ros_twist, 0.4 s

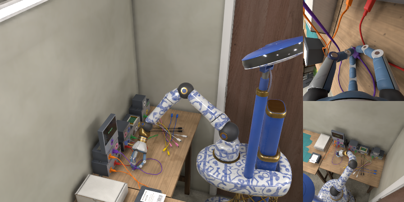R 588 146 857, 16 73 -66, -15 -65 -75, 12, tips 0 -7 147, 16 6 147, -17 7 146. Base. Camera 140 1453 2189, 20 -82 -54, -98 -21 -4

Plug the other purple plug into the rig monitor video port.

twist: {linear: {x: -0.001, y: 0.000, z: -0.004}, angular: {x: 0.00, y: 0.00, z: 0.00}}
gripper: {position: 0.000}
thumb: {thumb_x: 0.000, thumb_y: 0.038, thumb_z: -0.025}
index: {index_x: -0.057, index_y: -0.031, index_z: -0.034}
middle: {middle_x: 0.053, middle_y: -0.033, middle_z: -0.031}
cmd_vel: {linear: {x: 0.000, y: 0.000}, angular: {z: 0.000}}
